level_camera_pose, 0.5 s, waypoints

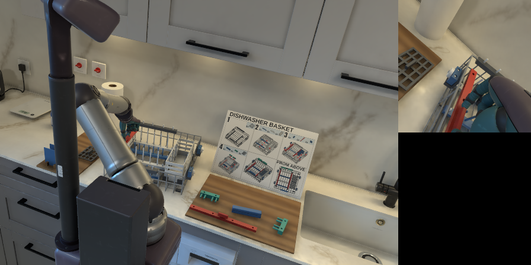R -232 783 1354, -1 100 1, 20 0 98, 21, tips 15 23 124, 15 72 125, 7 45 63, -10 42 56, -22 42 51. Base. Camera 900, 6 47 88, 99 -13 0
R442696589499600501520500598021t500500500i500500500m500500500r500500500l500500500 B500500500

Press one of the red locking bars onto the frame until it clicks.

R442707588499600501520499598006t501520495i503480495r500499500
